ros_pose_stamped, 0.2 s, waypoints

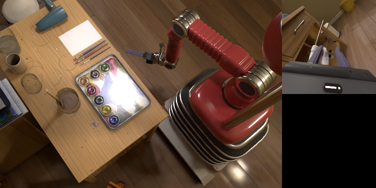R 639 175 490, 82 47 -32, -1 -57 -82, 56. Camera 2 733 2126, 22 -25 -94, -61 -79 7
pose: {position: {x: 0.6385, y: 0.1746, z: 0.4896}, orientation: {x: -0.784, y: 0.219, z: -0.411, w: 0.411}}
gripper: {position: 0.0559}

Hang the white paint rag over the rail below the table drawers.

pose: {position: {x: 0.6230, y: 0.1382, z: 0.5218}, orientation: {x: -0.801, y: 0.200, z: -0.420, w: 0.376}}
gripper: {position: 0.0699}
